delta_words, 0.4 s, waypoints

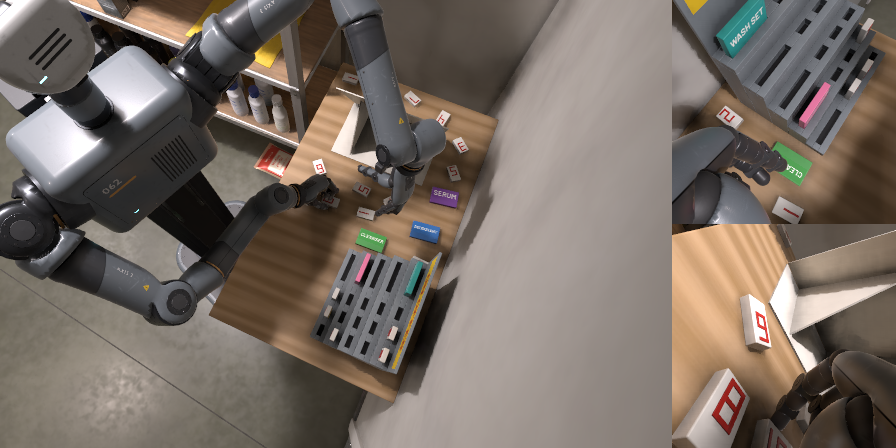R -22 1127 446, 48 86 -16, 51 -12 85, 15, tips 15 24 123, 25 68 125, 6 43 75, -13 40 67. L 90 910 382, -59 75 31, -44 -62 65, 96, tips 17 13 122, 29 -106 123, 6 -107 125, -18 -107 121. Base. Camera 1145, 0 95 31, 100 0 0

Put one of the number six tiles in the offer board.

R right 1 up 9 tipaway 0 close 15t503517496i499485495m500500497r500500497 L right 1 B500500500
